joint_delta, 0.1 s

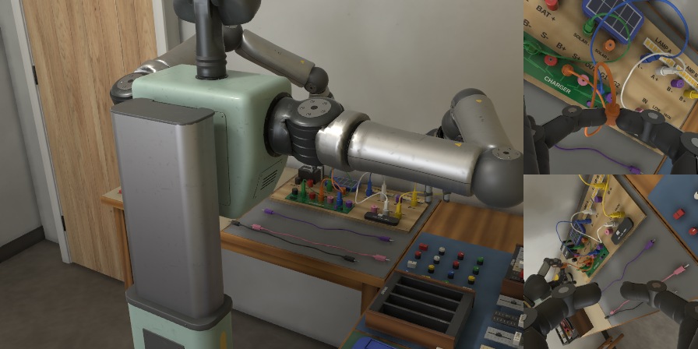R joints 107 100 -100 130 -53 7 -101, 479 -345 283, 55 44 -71, -48 -52 -70, 16, tips 0 -18 129, 23 103 129, 0 16 131, -23 98 133. L joints 111 0 -128 83 -49 2 -63, 655 -21 172, 40 -5 -91, 48 -84 25, 6, tips 0 13 128, 23 -88 140, 0 -10 131, -23 -84 143. Torso joints 776. Base. Camera -862 -695 849, 77 49 -40, 52 -85 -3

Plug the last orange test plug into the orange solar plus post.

R500499499500501499500499t500499500i500499500m500500500r500504496 L466479506447472393378494t500486491i500500500m500523484r500495497 B500500500
